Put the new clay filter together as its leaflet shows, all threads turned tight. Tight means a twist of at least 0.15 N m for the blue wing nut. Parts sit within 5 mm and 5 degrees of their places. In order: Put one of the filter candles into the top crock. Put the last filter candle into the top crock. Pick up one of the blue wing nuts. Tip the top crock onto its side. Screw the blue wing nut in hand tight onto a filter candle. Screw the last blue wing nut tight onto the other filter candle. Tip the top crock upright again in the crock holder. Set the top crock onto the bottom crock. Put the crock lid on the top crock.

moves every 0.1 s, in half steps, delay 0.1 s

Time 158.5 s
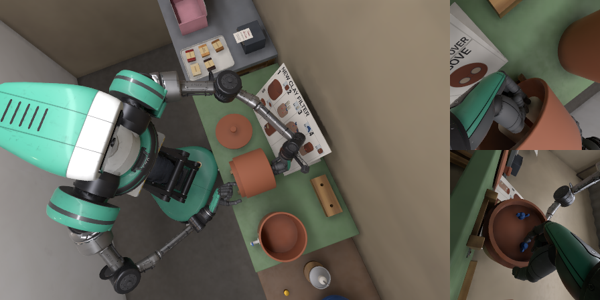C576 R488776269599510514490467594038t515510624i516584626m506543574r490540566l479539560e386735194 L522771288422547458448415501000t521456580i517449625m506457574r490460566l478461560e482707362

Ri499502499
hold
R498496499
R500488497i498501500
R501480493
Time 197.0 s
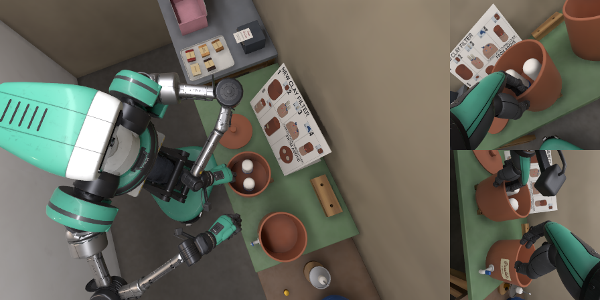C576 R485741234543587477547499588035t515522624i524572626m506571625r490540566l479540560e385717182 L477762282503600501406503465000t514453622i523439625m507437625r490457556l478458551e485693347

hold
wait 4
Rt500501500i500498500m500499500 L499500502t506472484i499512496m498513495
Rt500504500 L499506502499500502500t502487494i500506498m499506498
Rt500501500 L499514502499500504500t500501500i499500500m501500500
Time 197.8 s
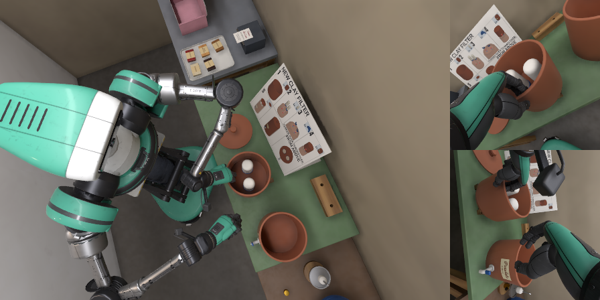C576 R485741234543587477547499588034t515522624i523571626m506571625r490540566l479540560e385717182 L477763282503600501406503465000t514453622i524439625m506437625r490457556l478458551e485693347

Rt500504499i500497499m500498499 L499516502499500507500i499499500m501499500
Rt501511498i500494499m500495499r500500498l500500498 L497516503t500502500i499498500m501498500
Rt500499500i500499500m500501500r499500500l500499500 Lt500502500i500498500m500498500
Rt500497501m500500501 Lt500503500i500496500m500496500
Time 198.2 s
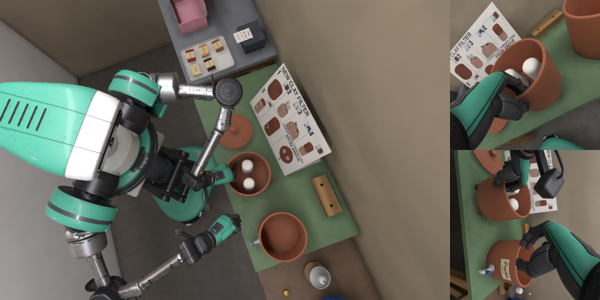C576 R485741234543587477547499588022t516530623i524566625m506568624r490540565l479540559e385717182 L477763282501600501406501465005t514456622i523437625m507435626r490457555l478458551e485693348

Rr500500501l500500501 Lt501516501i500492500m500492500r500501504l500501504
Lt501516502i500494500m499495500r500503506l500501503
Lt501514502i500497500m499499500r500502510l501502506
L500514503i500501500m499502500r500500510l501501503
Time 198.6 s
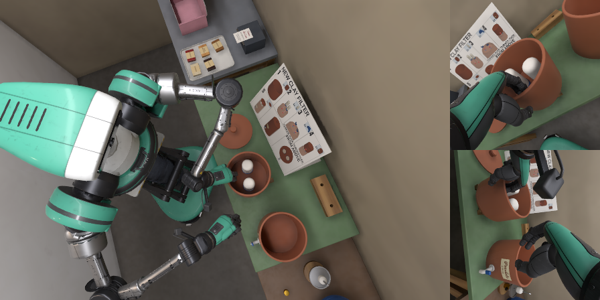C576 R485741234543587477547499588029t515525625i523568625m506569625r490540566l478539560e385717182 L476763282501600501406501465027t515472624i523430625m506429626r490461559l478460555e485693347

Lr500499509l500500503
Lt500502500r500499508l500500502
Lr500498507l501501502
Lr499497507l501501502
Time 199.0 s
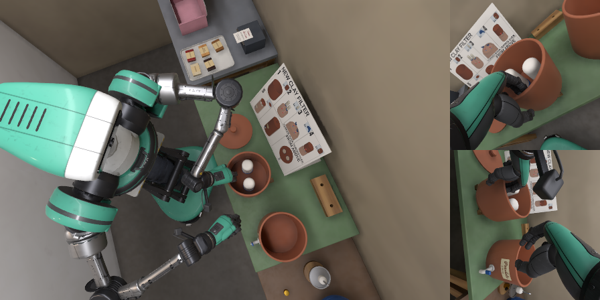C576 R485741234543587477547499588029t515525625i523568625m506569625r490540566l478539560e385717182 L477763282501600502406501465029t515475624i523431625m506431626r490461567l478461558e485693347

L497504503499506502500
L499492504499516502500
L502476501500526500500r500498504
L500458500504534498500r500499499
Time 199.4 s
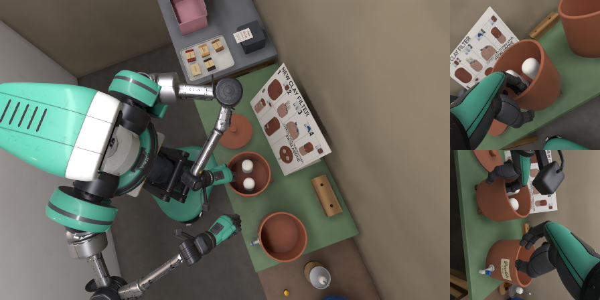C576 R485741234543587477547499588029t515525625i523568625m506569625r490540566l478539560e385717182 L477762282501600502404501471030t514475624i523431625m506431626r489459572l479461560e485693348

L498450499505538497500r500501497
L500450500505540497500r500501496e498454527
L503458503505540497500
L508464506507540498500r500500498
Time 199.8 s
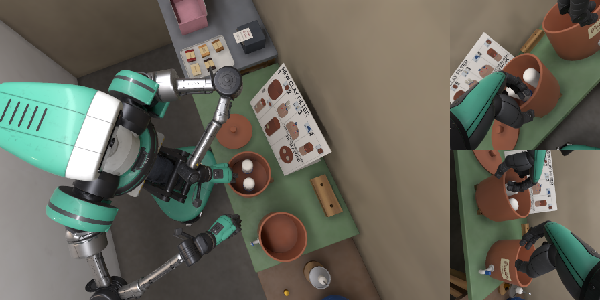C576 R485741234543587477547499588029t515525625i523568625m506569625r490540566l478539560e385717182 L477752282504600506400504500029t514475624i523431625m506431626r490459569l479461560e485683354

L511472509507540498500r500500498
L514476511505538497500
L517484514507538495500r500500498
L520490517507540495500r500501499
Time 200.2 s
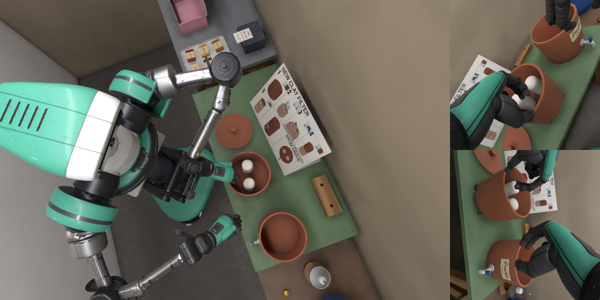C576 R485741234543587477547499588029t515525625i523568625m506569625r490540566l478539560e385717182 L479747284508599508403505524029t514475624i523431625m506431626r490459568l479461560e484680361

L524496518507540498500r500501499e483486561
L526496519505538497500e480486562
R501500511 L525498520505538497500
R501502524500502500500 L525498520505538497500
